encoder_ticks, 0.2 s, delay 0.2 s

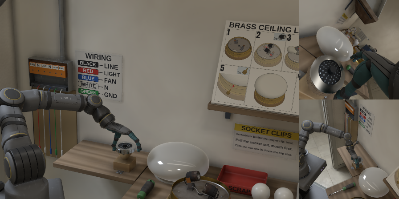R joints 71 -63 99 101 14 55 77, 427 239 101, 18 -16 -97, 72 -65 24, 81, tips 6 -15 99, 17 94 101, 3 95 102. Torso joints 538. Base. Camera 89 -1191 800, 27 91 -32, 96 -27 3
2860,1329,3170,3202,2210,2668,2920,81,6,-15,99,17,94,101,3,95,102,538,0,0,2048

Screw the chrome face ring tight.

2973,1392,3251,3076,2283,2744,2876,81,13,-17,100,18,95,101,3,95,102,538,0,0,2048
